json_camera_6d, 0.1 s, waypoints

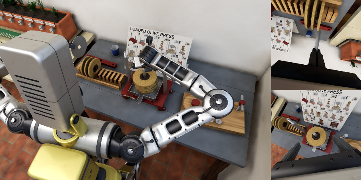R 53 -123 896, 2 2 100, 99 -14 -1, 110. L -379 -264 1122, 41 -14 90, -88 -31 35, 3. Base. Camera 999, -9 -58 -81
{"right": {"position": [0.053, -0.123, 0.896], "rotation": [-0.138, -0.990, 0.020, 0.990, -0.138, -0.014], "gripper": 0.110}, "left": {"position": [-0.379, -0.264, 1.122], "rotation": [-0.233, 0.939, 0.251, -0.884, -0.312, 0.349], "gripper": 0.003}, "base": [0.000, 0.000, 0.000]}

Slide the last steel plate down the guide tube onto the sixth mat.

{"right": {"position": [0.053, -0.123, 0.896], "rotation": [-0.138, -0.990, 0.019, 0.990, -0.138, -0.014], "gripper": 0.110}, "left": {"position": [-0.339, -0.281, 1.084], "rotation": [-0.128, 0.951, 0.282, -0.858, -0.249, 0.449], "gripper": 0.000}, "base": [0.000, 0.000, 0.000]}
